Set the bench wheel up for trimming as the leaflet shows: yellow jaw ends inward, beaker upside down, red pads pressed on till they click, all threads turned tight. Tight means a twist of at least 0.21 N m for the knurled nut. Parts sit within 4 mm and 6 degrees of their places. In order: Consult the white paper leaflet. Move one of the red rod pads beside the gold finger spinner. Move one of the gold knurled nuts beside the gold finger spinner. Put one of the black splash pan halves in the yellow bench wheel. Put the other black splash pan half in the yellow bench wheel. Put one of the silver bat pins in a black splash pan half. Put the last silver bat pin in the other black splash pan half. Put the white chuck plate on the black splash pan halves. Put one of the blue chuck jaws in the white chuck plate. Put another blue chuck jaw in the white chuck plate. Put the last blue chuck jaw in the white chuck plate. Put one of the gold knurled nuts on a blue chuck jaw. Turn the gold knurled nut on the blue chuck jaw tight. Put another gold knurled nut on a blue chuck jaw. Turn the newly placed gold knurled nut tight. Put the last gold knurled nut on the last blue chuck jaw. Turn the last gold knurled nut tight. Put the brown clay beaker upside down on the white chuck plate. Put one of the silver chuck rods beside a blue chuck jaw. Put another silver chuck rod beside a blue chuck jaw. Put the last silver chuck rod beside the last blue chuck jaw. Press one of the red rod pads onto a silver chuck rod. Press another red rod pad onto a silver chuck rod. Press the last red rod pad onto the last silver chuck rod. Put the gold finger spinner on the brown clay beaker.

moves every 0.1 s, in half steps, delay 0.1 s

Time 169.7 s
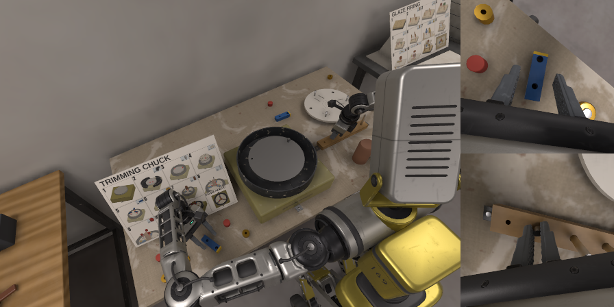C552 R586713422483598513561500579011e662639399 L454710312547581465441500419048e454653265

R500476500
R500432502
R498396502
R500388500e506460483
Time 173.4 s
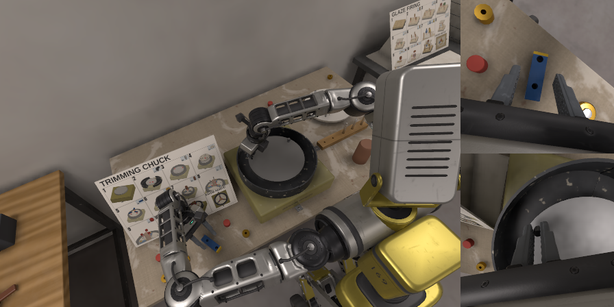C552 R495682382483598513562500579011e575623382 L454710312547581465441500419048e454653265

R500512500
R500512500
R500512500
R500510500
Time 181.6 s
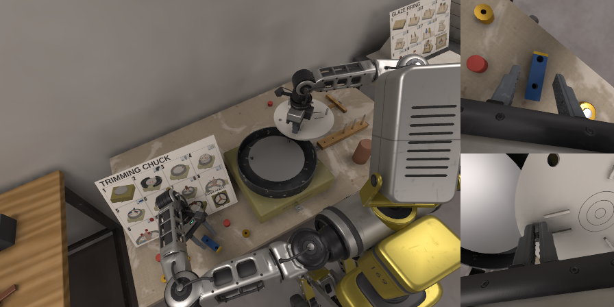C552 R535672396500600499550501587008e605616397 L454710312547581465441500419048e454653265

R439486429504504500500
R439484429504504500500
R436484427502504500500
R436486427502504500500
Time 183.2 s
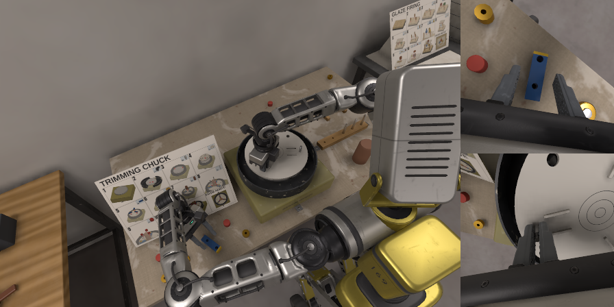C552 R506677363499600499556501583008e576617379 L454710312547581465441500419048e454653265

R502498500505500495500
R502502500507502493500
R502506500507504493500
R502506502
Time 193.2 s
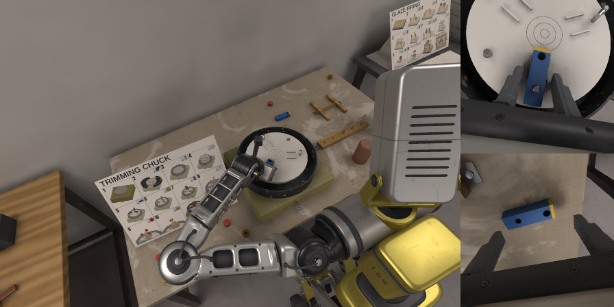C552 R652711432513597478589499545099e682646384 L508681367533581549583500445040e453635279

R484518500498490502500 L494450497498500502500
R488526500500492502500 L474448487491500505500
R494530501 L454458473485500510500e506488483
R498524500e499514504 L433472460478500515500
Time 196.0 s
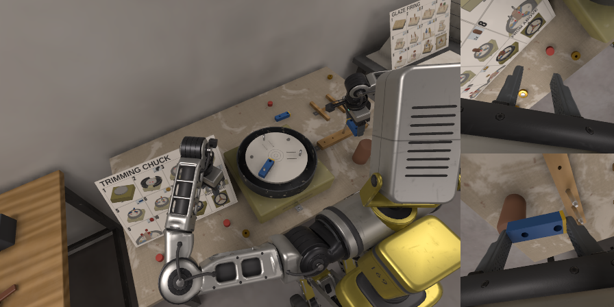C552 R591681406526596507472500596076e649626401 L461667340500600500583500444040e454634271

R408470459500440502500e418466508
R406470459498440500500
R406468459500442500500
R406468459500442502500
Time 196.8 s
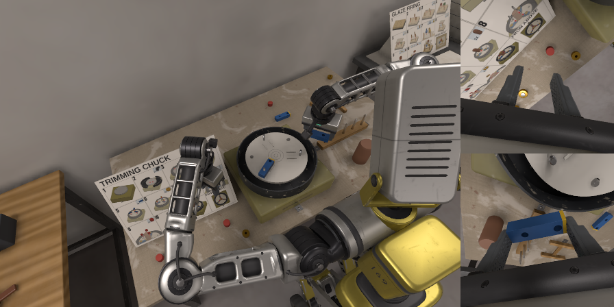C552 R551667388511596524408500539076e614616399 L461667340500600500583500444040e454634271

R415478462500446500500e433496480 L500500500
R434496470500458502500e448502486
R457516479500474502500e467508494
R479536491500488500500
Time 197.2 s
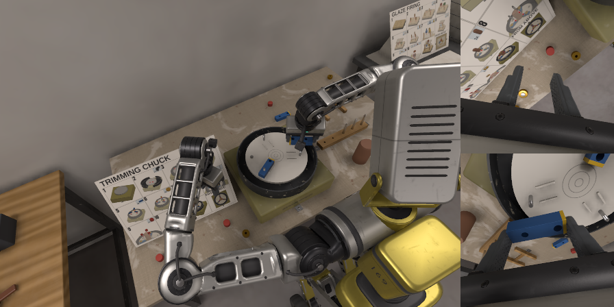C552 R537666382502596526400500509076e602616396 L461667340500600500583500444040e454634271

R494544499
R500530500
hold
hold
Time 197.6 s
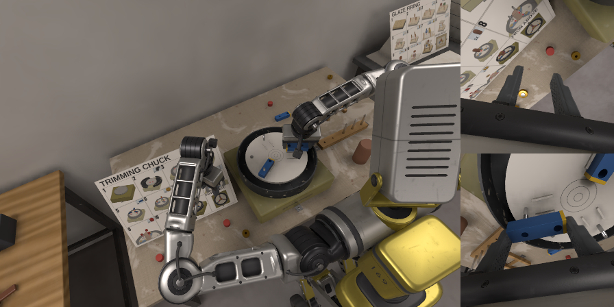C552 R536672381502596526400500507076e600619397 L461667340500600500583500444040e454634271

R500500500
R498504500498500502500
R498508500
R498510500
R500510500
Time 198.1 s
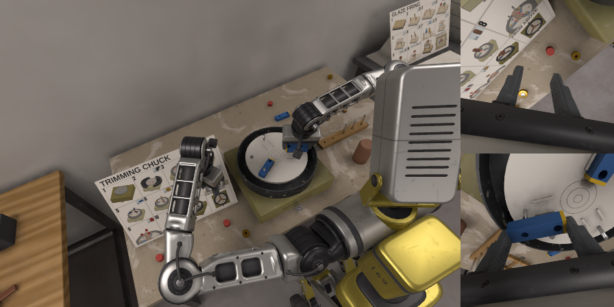C552 R536673382501597525400499507076e601620398 L461667340500600500583500444040e454634271

R500510500
R500510500
R500510500
R500510500
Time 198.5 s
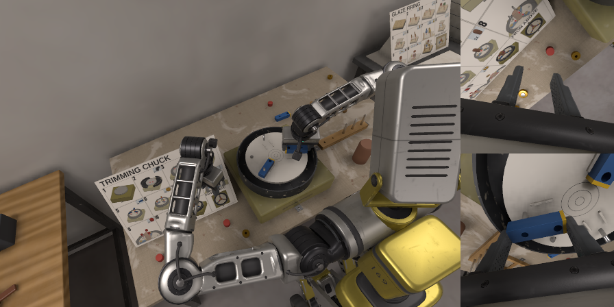C552 R536676382501597526400500507076e600621398 L461667340500600500583500444040e454634271

R500510500
R500510500
R500510500
R500510500
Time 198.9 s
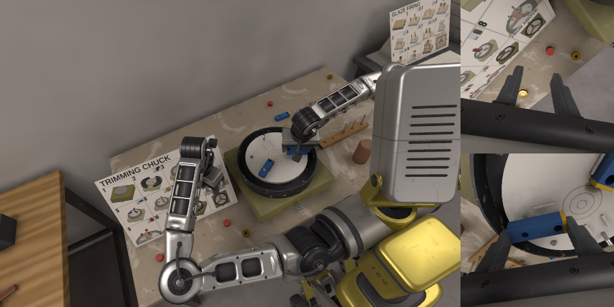C552 R536678382501597525400500507076e600622398 L461667340500600500583500444040e454634271

R500510500
R500510500
R500510500
R500510500
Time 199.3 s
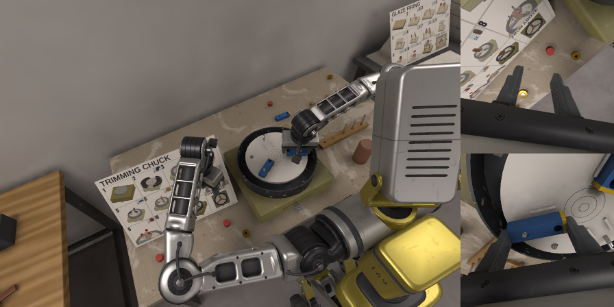C552 R536680382501597525400500507076e600623399 L461667340500600500583500444040e454634271

R500512500
R500512500
R500508500
hold
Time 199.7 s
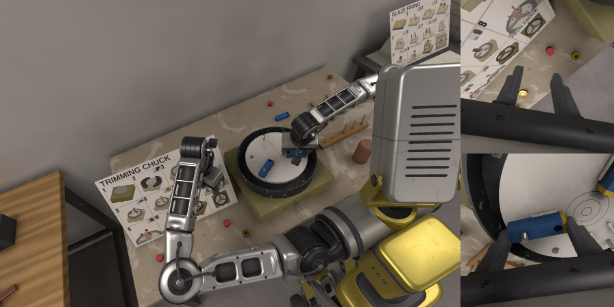C552 R536682382502597526400500507076e600624399 L461667340500600500583500444040e454634271

hold
R500502500500500500517
hold
hold
hold
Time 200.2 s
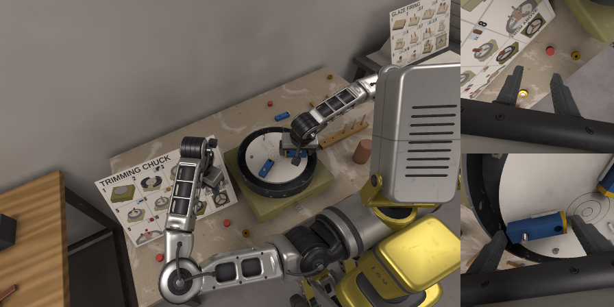C552 R536682381502597526400500507093e599624399 L461667340500600500583500444040e454634271

R500494500
R500474500
R500452500
R500442500
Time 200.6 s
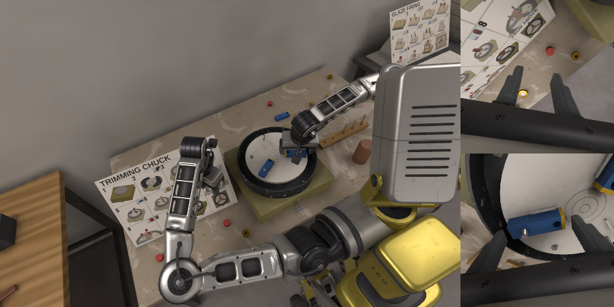C552 R536677381502597525400500507093e600621398 L461667340500600500583500444040e454634271

R500446500
R500468500
hold
R500500500
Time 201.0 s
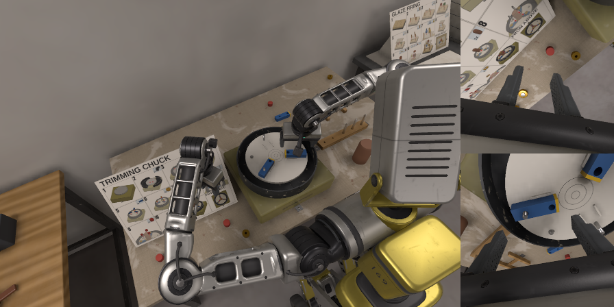C552 R536670382502597525400500507093e601618397 L461667340500600500583500444040e454634271

hold
B502500500
B511500500
B525500500
B537500500
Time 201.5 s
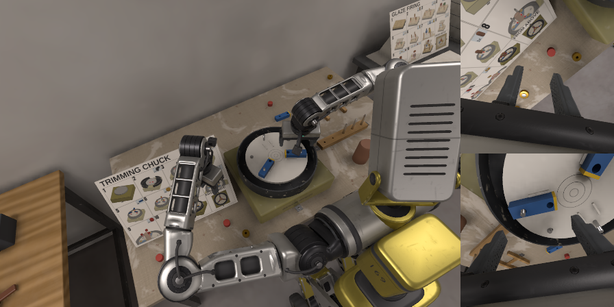C552 R534670385501597526400500507093e599618401 L459667344499600500583500444040e452634276

B539500500
B530500500
hold
hold
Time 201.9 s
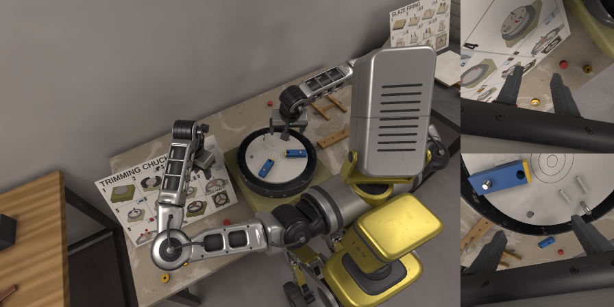C552 R528670398502597525400500507093e593619413 L453668356500600499583500444040e447634287

hold
hold
hold
hold
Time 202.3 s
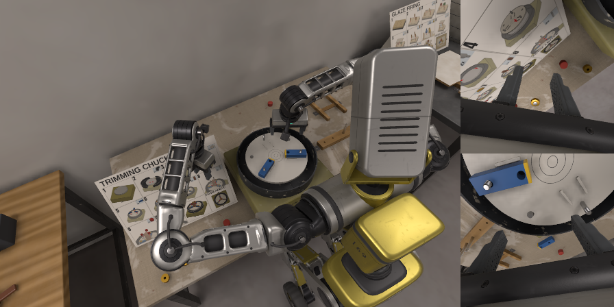C552 R529670396502597526400500507093e594618412 L454667355500600500583500444040e447634286

R501486508500502500460 L484522466506482497508
R502476520498508500460 L466544434509462495500
R503496544494520501460 L458554419511454495500
R507528572492534501489 L458552421511454495500e527608426
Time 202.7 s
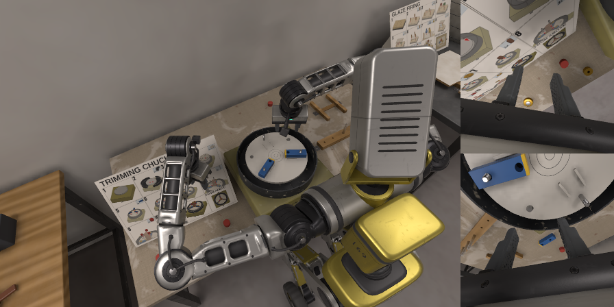C552 R529667401503597524401500514048e595619413 L448675343502600506593500464040e449650275

R509548588490540501500 L458552421512454497500e541598426
R509550588490540503500 L455552417512454499500e553580425
R509550588493540505500 L456550419512456499500e561560426
R509548588493540505500 L454550419512456499500e569538423
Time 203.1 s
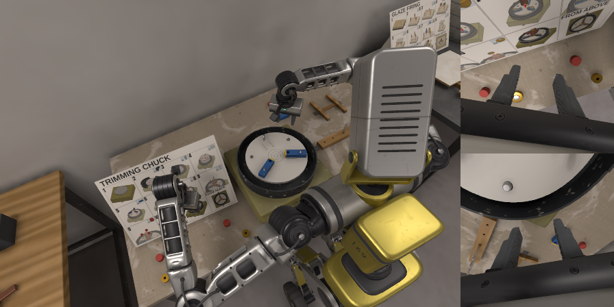C552 R531678420507599515410500543046e599626417 L439686326501599516600500496048e459668259

R507548586493540505500 L454552419512454500500e573520426
R507550588493540505500 L454552419510454503500e576504428
R507548590493540507500 L454550419511454505500e575500438
R507548588493540507500 L454548419511454505500e571514453
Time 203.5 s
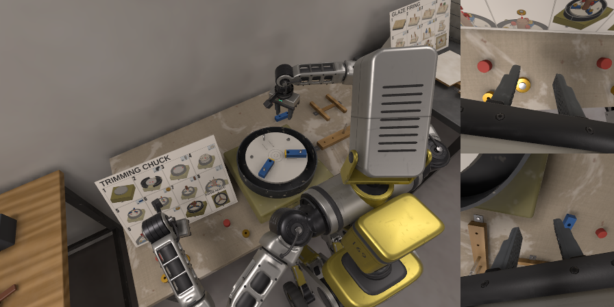C552 R533688438506600506426500567046e600635420 L429697309493597524595500530048e475671244

R505548588495540509500 L454550419513454506500e566528467
R503550586495538509500 L452552419511456507500e560532476
R504552578497536508500 L451550417511456507500e552530483
R502556564497532506500 L456546423509458507500e545526488
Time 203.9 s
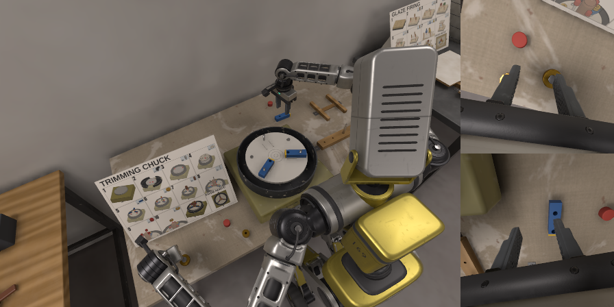C552 R534699457502600501448500586046e596643421 L419707292480594528580500560048e488676239

R501564540499518504500 L474530451505474505500e528518495
R498566518500506502500 L490512483
R499544504 L498500498500498502500
hold
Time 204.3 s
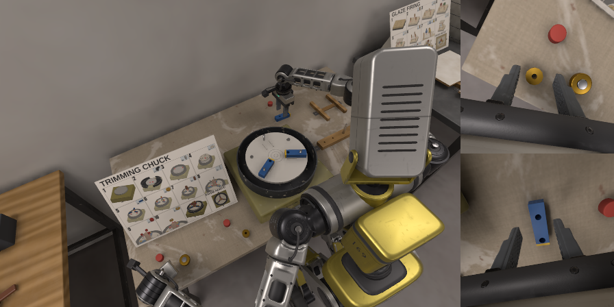C552 R534711462500600499456501590046e592650420 L415711285474593527573500569048e491679238

hold
hold
R500508504500506500500
R501516508500512500500
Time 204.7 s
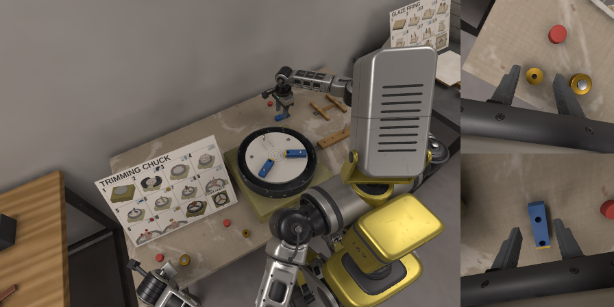C552 R534712462500600500458500591046e593651420 L415711285474593527572500569048e491679238

R501526506500510500500
R500530502
R500524500
R500516500500500500460
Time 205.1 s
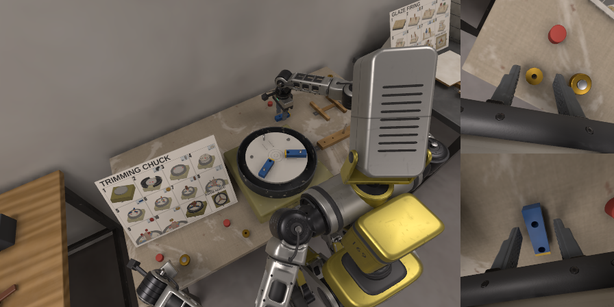C552 R534717463500600500462500592046e591654420 L415711285474593527573500569048e491679238

R500508498500500500460
R500502500500500500460
R500500500500500500490
R500492500500500500490
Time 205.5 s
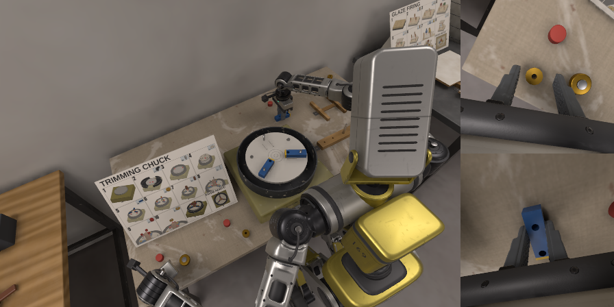C552 R534718463500600500462500592023e591654420 L415711285474593527573500569048e491679238

R500456500500500500490
R500414498
R497398490
R491404479500506500500
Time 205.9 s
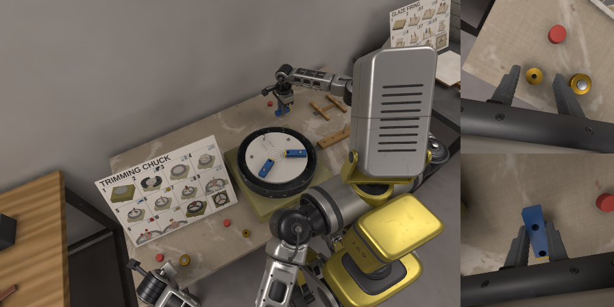C552 R534704462500600500462500592023e593647420 L415711285474593527573500569048e491679238

R483420458500528500500
R476434435500550500500
R470446419500560500500
R465450412498564500500
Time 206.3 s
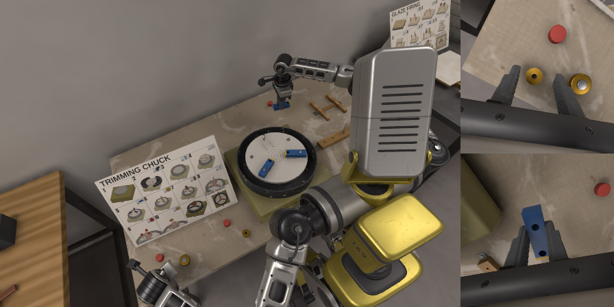C552 R529689450500600501491499600023e595637420 L415711285474593527573500569048e491679238

R464452408498564500500
R464452408500564500500
R464454408500564500500e481456478
R464454406498564500500
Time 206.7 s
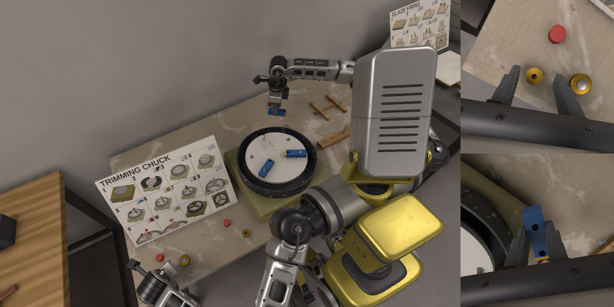C552 R522679430500600501537499593023e592629416 L415711285474593527573500569048e491679238

R464452408498564500500
R465452410500564500500
R465454410500564500500
R465460414500562500500
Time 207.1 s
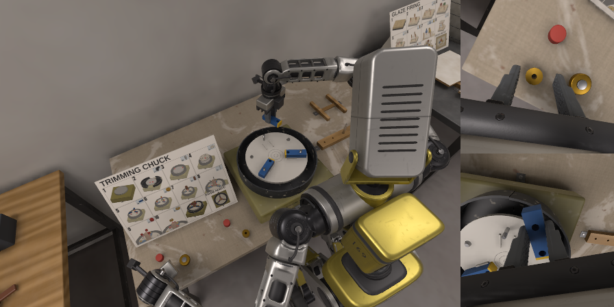C552 R514669411500600501575500566023e586621409 L415711285474593527573500569048e491679238

R473480431498548500500
R482504452498534500500
R491530475500518500500
R497544490500506500500
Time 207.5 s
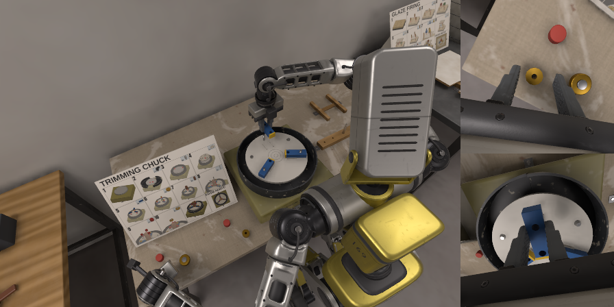C552 R510669399500600500590499544023e581618405 L415711285474593527573500569048e491679238

R498532498
R500512502
hold
hold
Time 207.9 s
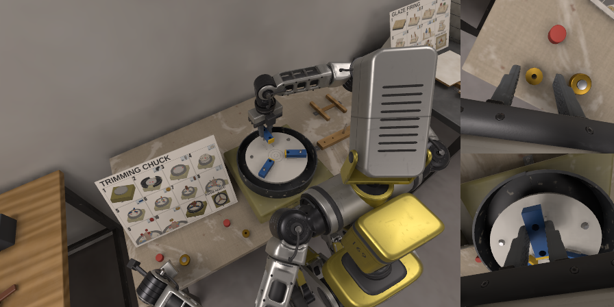C552 R510673399500600500590500543023e581620406 L415711285474593527573500569048e491679238

R500500500
R500504500
R498508500
R498510502
R500510500
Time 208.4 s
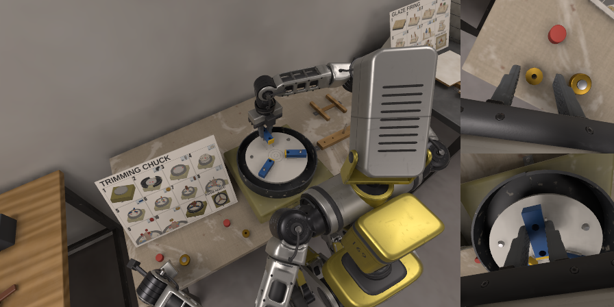C552 R509674399500600500590500543023e581621407 L415711285474593527573500569048e491679238

R500510500
R500510500
R500510500
R500510500
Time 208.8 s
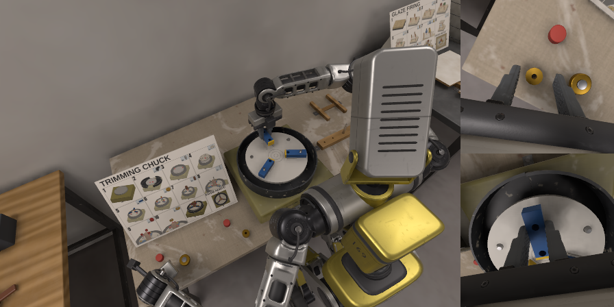C552 R509676399500600500590500544023e581622407 L415711285474593527573500569048e491679238

R500510500
R500510500
R500510500
R500512500
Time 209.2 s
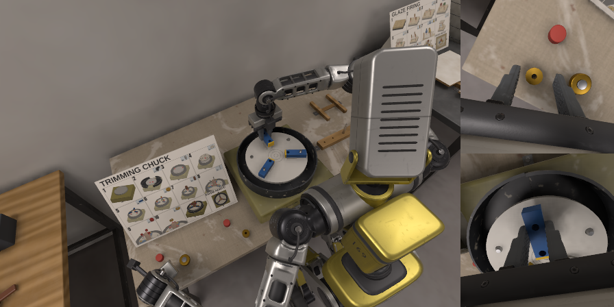C552 R509678399500600500590500543023e581622407 L415711285474593527573500569048e491679238

R500518500
R500500500
hold
hold
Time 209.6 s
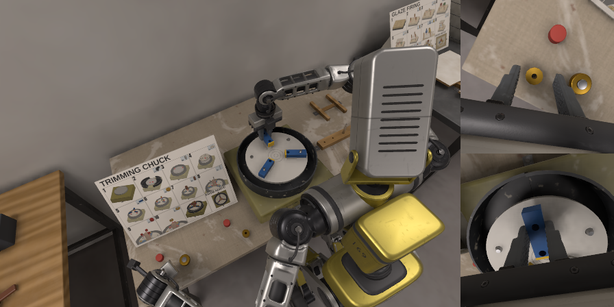C552 R509678399500600500590500543023e581622407 L415711285474593527573500569048e491679238

hold
hold
hold
R500502500
R500504500
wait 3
R500504498
hold
R502504498
R502504500
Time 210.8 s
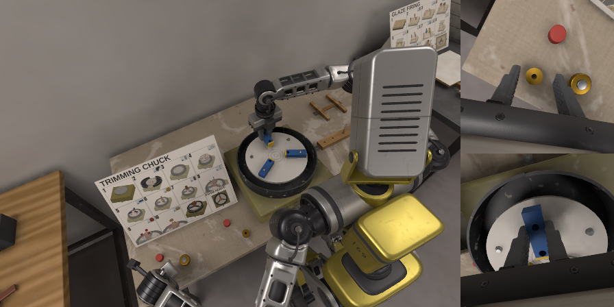C552 R509678399500600500590500544023e581622407 L415711285474593527573500569048e491679238

R502504502
R500500502
R500500502
R498500502
hold
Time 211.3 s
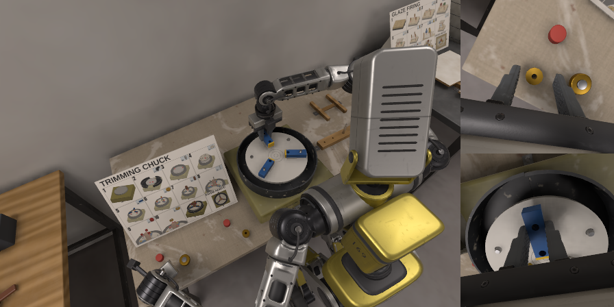C552 R509678399500600500590500544023e581623408 L415711285474593527573500569048e491679238

R498500500
hold
R498500498
R500498498
R502498498
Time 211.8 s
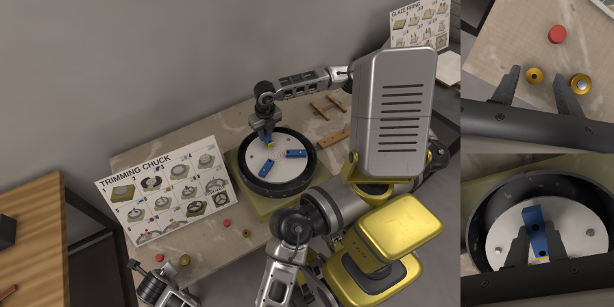C552 R509679399500600500590500543023e581622407 L415711285474593527573500569048e491679238

hold
R502500502
hold
R500500504
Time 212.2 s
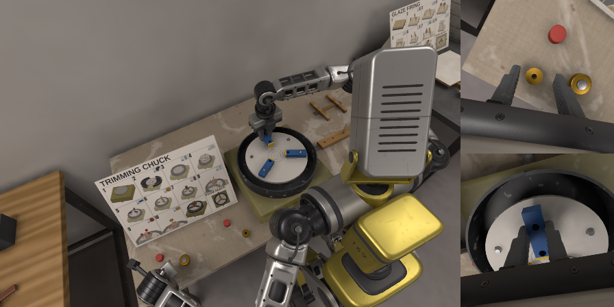C552 R510678399500600500590500544023e581622408 L415711285474593527573500569048e491679238

hold
R498500502
hold
hold
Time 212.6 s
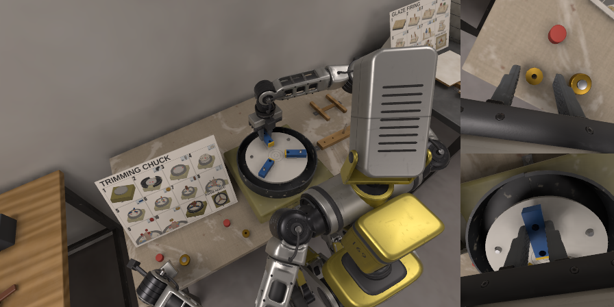C552 R509678400500600500590500544023e581623407 L415711285474593527573500569048e491679238

R498502500
R498506500
R498508502
R500510502
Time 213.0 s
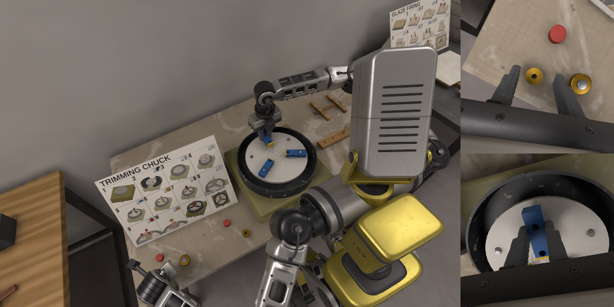C552 R509679399500600500590500544023e581623408 L415711285474593527573500569048e491679238

R500512502
R500512500
R500510500
R502510500
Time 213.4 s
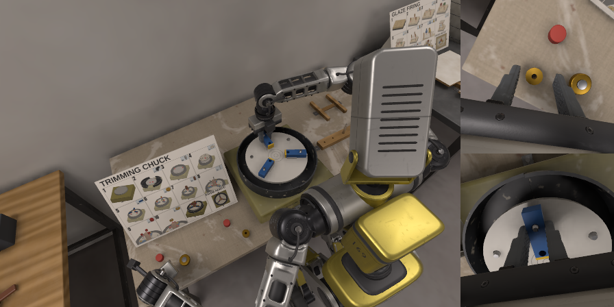C552 R509682399500600500590500544023e581624408 L415711285474593527573500569048e491679238

R502510500
R500506500
R500502500
hold
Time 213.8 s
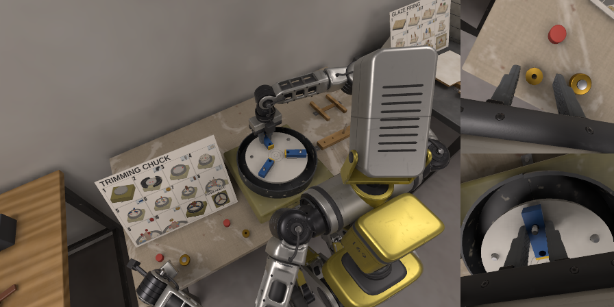C552 R509683400500600500590500543023e581624408 L415711285474593527573500569048e491679238

hold
R500502500500500500517
hold
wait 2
R500480500 L498502500500506500500
